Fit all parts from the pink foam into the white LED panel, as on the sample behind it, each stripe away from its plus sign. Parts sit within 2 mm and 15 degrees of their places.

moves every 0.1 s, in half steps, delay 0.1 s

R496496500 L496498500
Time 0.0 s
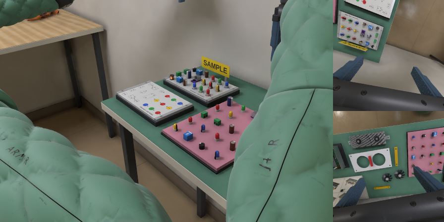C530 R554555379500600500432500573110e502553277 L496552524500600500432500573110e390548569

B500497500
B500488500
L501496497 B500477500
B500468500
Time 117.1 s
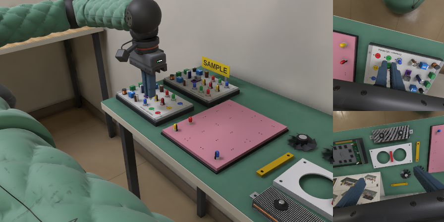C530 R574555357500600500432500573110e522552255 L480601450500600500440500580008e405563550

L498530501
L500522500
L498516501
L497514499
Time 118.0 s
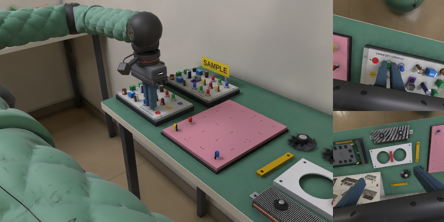C530 R574555357500600500432500573110e522552255 L480610451500600500440500580008e404568550

L498500501500500500509
hold
L497492499
L497476499
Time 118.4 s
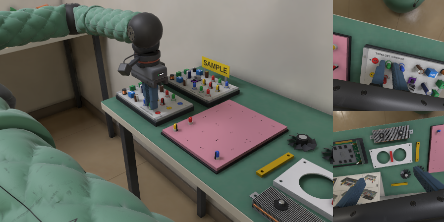C530 R574555357500600500432500573110e522553255 L480610451500600500440500580017e404568550

L497464499
L500468496
L506478488500500500508
L515486475
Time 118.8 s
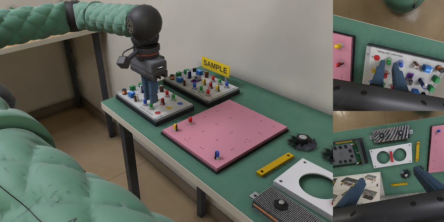C530 R574555357500600500432500573110e522552255 L480605450500600500440500580017e405565550

L526488461
L538490440
L549490426e580492444
L555492416e589488431
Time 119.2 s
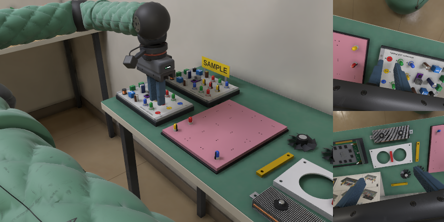C530 R574555357500600500432500573110e522552255 L487603442500600500440500580025e415564544

L561494409
L564498405
L562500406
L558504408
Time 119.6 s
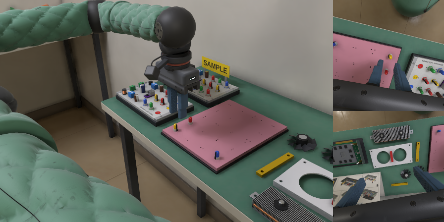C530 R574555357500600500432500573110e523554256 L501602422499600500440499580025e434562527

L558508408
L554510419
L549510430
L532506451
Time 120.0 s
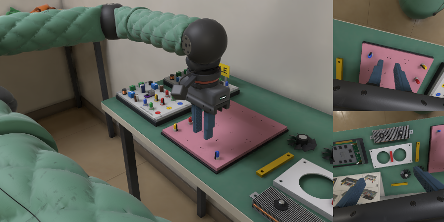C530 R574555357500600500432500573110e523554256 L514604402499600500440499580025e449563509

L518504469
L507500488
L499498498e505500491
Le504496494
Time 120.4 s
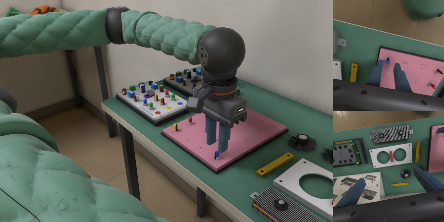C530 R574555357500600500432500573110e523554256 L519606394499600500440499580025e454563502

hold
hold
L500508500
L500520500
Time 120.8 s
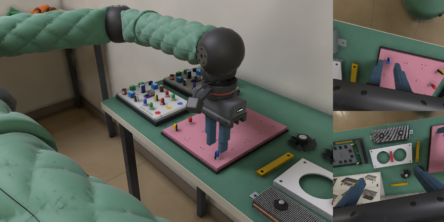C530 R574555357500600500432500573110e523554256 L519606394500600500440500580025e454562502

L497520499
L497516499
L497510499
L498506501500500500475
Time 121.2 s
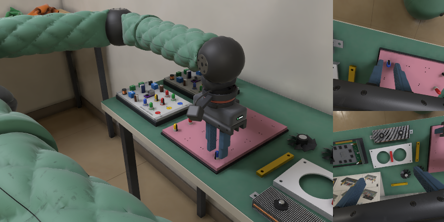C530 R574555357500600500432500573110e523554256 L519610394500600500440500580025e454565502

hold
hold
hold
hold
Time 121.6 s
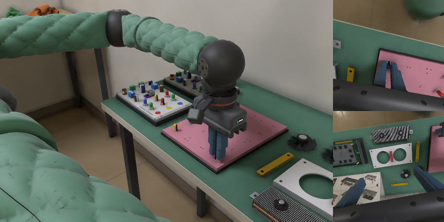C530 R574555357500600500432500573110e523554256 L520612394500600500440500580009e454566502

hold
L497494499
L497480499
L496464502
L494454507500506500500
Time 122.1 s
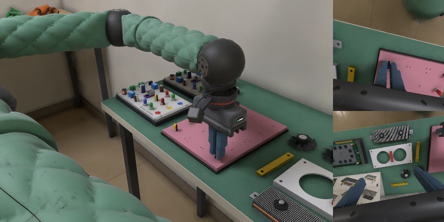C530 R574555357500600500432500573110e523554256 L520610394500600500440500580008e454565502

L493454517500512500500
L488462535500524500500
L481474553500538500500
L473482579500558500500
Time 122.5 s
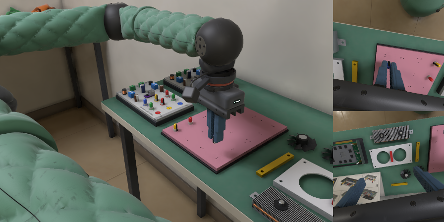C530 R574555357500600500432500573110e523554256 L518601398500600500448500586008e452561505

L468488600500572500500
L464492615500582500500e435500582
L461494623501590502500e426494586
L461498623501592502500
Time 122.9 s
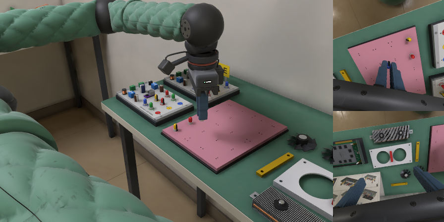C530 R574555357500600500432500573110e523553256 L512599419500600500498500600008e440560522

L462502620500590500500
L466502609500580500500
L469504597502570499500
L477504568503552501500
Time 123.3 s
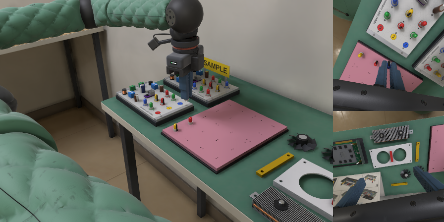C530 R574555357500600500432500573110e522554256 L504600445500600499560500580008e421560539

L484502541501532502500
L492500520500516500500
hold
hold
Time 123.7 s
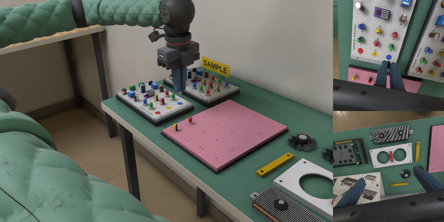C530 R574555357500600500432500573110e522554256 L501601456500600500580500560008e413561545

hold
L498512501
L498526501
L498528501e503516496
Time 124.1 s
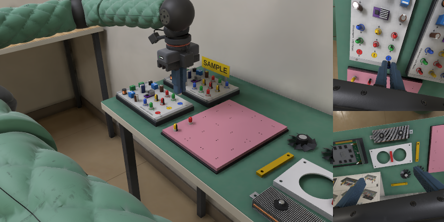C530 R574555357500600500432500573110e522554256 L501603456500600500580500560008e413562545

L498524501e505508496
L498518501e505512496
L497514499
L497510499
